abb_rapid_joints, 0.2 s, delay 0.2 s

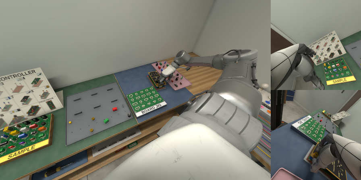R joints 7 88 -40 67 -38 69 64, 419 -619 58, 1 0 -100, 27 96 0, 14, tips 16 29 122, 18 72 123, 7 47 80, -11 44 71. L joints 52 73 -16 126 73 -100 54, 580 343 418, 0 0 -100, -100 0 0, 104, tips 9 10 133, 25 -112 135, 6 -113 135, -11 -113 131. Torso joints 822. Base. Head -39 48. Camera 115 -52 639, 51 -42 -75, -63 -77 0
T_ROB_R: MoveAbsJ [6.7,87.7,-40.4,66.9,-38.0,69.0,63.6], vmax, fine, tool0;
T_ROB_R: g_MoveTo 14.0;
T_ROB_R: Set_thumb [16.2,29.2,121.7];
T_ROB_R: Set_index [18.2,72.1,123.5];
T_ROB_R: Set_middle [7.0,46.7,80.2];
T_ROB_R: Set_ring [-10.6,43.7,71.4];
T_ROB_L: MoveAbsJ [51.9,73.3,-16.3,126.3,73.1,-99.5,53.8], vmax, fine, tool0;
T_ROB_L: g_MoveTo 103.7;
T_ROB_L: Set_thumb [8.8,9.9,133.1];
T_ROB_L: Set_index [24.9,-112.5,134.8];
T_ROB_L: Set_middle [6.5,-112.6,135.3];
T_ROB_L: Set_ring [-11.4,-113.3,131.3];
Set_torso [822.3];
Set_base [0.0,0.0,0.0];
Set_head [-39.3,48.3];

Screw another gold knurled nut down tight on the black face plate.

T_ROB_R: MoveAbsJ [29.2,79.6,-51.8,54.1,-63.5,99.1,28.7], vmax, fine, tool0;
T_ROB_R: Set_thumb [16.8,29.9,121.7];
T_ROB_R: Set_index [18.6,71.4,123.3];
T_ROB_R: Set_middle [7.0,46.7,80.3];
T_ROB_R: Set_ring [-10.6,43.7,71.5];
T_ROB_L: MoveAbsJ [51.8,73.5,-16.1,126.4,73.2,-99.5,53.9], vmax, fine, tool0;
Set_head [-39.2,48.3];
